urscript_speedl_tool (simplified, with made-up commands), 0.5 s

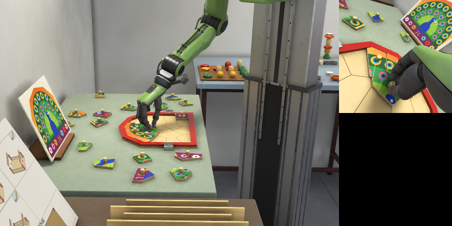R -64 585 1526, 0 100 -3, -85 -2 -53, 13, tips 14 32 125, 24 60 126, 6 60 125, -10 42 59. Base. Camera 1404, 0 34 94, 100 -1 0

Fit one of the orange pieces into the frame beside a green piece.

speedl(in_tool([-0.081, 0.045, -0.045, 0.04, -0.05, 0.24]), a=5)
rq_move(163)
set_thumb([0.000, -0.013, 0.000])
set_index([0.000, 0.014, 0.000])
set_middle([0.000, 0.015, 0.002])
set_ring([0.000, -0.002, 0.009])
set_base([0.000, 0.000, 0.000])
